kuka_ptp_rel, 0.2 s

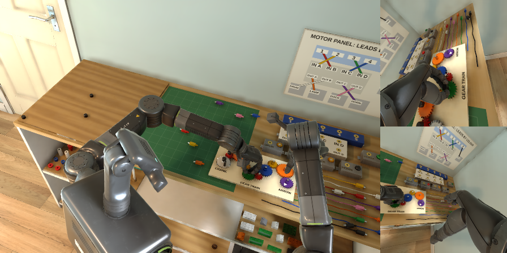R joints 122 41 -72 88 -102 98 -136, 565 -217 324, 0 0 -100, 100 0 0, 96, tips 15 -12 123, 21 106 124, 4 106 125, -13 107 122, -28 104 102. L joints 103 16 -96 81 72 -54 41, 606 -45 48, -1 -3 -100, -85 53 0, 11, tips 15 -35 124, 23 -61 125, 6 -61 125, -10 -43 56, -22 -41 51. Torso joints 179. Base. Camera -91 -409 1058, 48 50 -72, 75 -66 4

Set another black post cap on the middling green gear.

L: GRIP(12.4)
L: SET_thumb({thumb_x 0.3, thumb_y 6.8, thumb_z 1.8})
L: SET_index({index_x -0.1, index_y -3.8, index_z 1.0})
L: SET_middle({middle_x 0.2, middle_y -5.8, middle_z 1.9})
